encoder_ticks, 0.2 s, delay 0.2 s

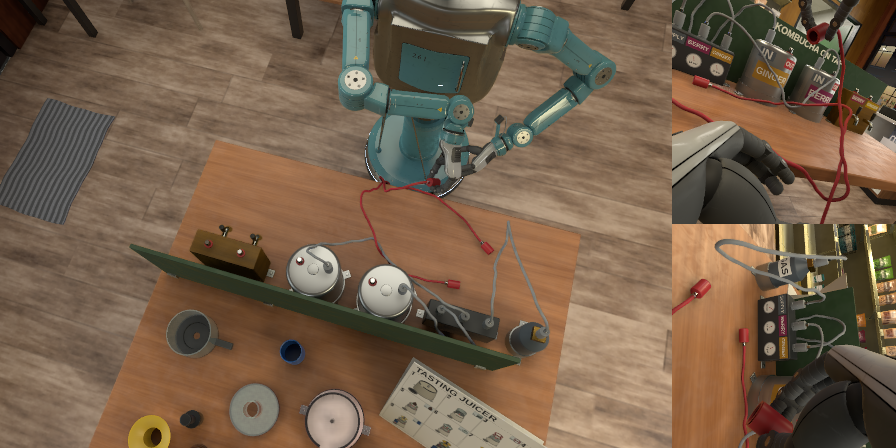R joints 95 -7 -91 91 40 -96 50, 488 91 1002, 31 -44 -84, 82 58 0, 17, tips 17 30 124, 22 63 125, 8 63 126. L joints -18 51 -27 116 155 -10 -56, 312 133 820, 4 -93 -38, -100 -3 -4, 40, tips 15 -19 124, 21 -74 125, 4 -74 125. Torso joints 297. Base. Camera 1129 66 2409, -30 -14 -94, -29 96 -5
3125,1963,1009,3086,2498,952,2615,17,17,30,124,22,63,125,8,63,126,1841,2628,1743,3372,3807,1932,1416,40,15,-19,124,21,-74,125,4,-74,125,297,0,0,2048

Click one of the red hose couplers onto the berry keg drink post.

3127,1962,1010,3085,2498,951,2614,2,23,81,94,19,29,108,5,42,116,1808,2379,1810,3170,3649,1790,1436,40,15,-19,124,21,-75,125,4,-75,125,296,0,0,2048
